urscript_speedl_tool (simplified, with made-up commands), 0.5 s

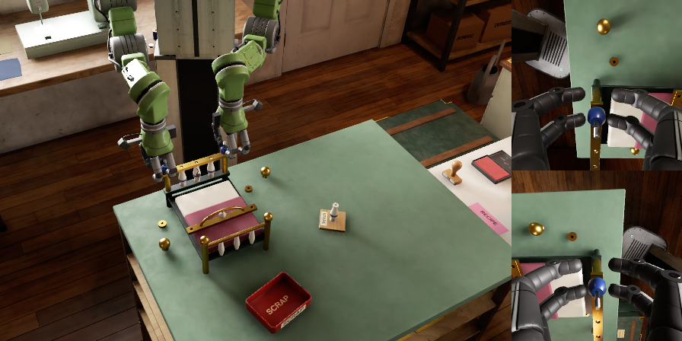R -217 979 1021, 0 100 1, -46 0 89, 30, tips 18 -24 131, 18 21 131, -18 22 131, -18 -21 130. L -35 979 1116, 0 100 0, 46 0 -89, 29, tips 18 24 131, 18 -21 131, -18 -21 131, -18 22 131. Base. Camera 1117, 2 69 73, 100 -3 0

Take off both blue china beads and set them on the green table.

right: speedl(in_tool([0.001, 0.000, 0.008, 0.00, 0.00, 0.00]), a=5)
right: rq_move(220)
right: set_thumb([0.000, 0.007, -0.004])
right: set_index([0.000, -0.009, -0.005])
right: set_middle([0.000, -0.012, -0.006])
right: set_ring([0.000, 0.010, -0.005])
left: speedl(in_tool([0.001, -0.001, 0.010, 0.00, 0.00, 0.00]), a=5)
left: rq_move(223)
left: set_thumb([0.000, -0.008, -0.004])
left: set_index([0.000, 0.010, -0.006])
left: set_middle([0.000, 0.010, -0.008])
left: set_ring([0.000, -0.012, -0.008])
set_base([0.000, 0.000, 0.000])
